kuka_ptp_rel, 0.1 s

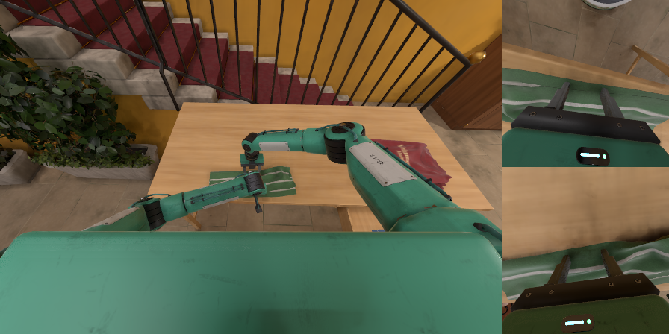R joints 69 6 -113 60 89 -63 -125, 582 -5 835, -14 -1 -99, 5 -100 0, 61. L joints 32 15 -75 95 22 -86 75, 458 -9 835, 23 1 -97, -5 100 0, 61. Torso joints 830. Base. Head 0 57. Camera 124 0 1607, 54 0 -84, 0 -100 0

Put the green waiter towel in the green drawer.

L: GRIP(60.6)
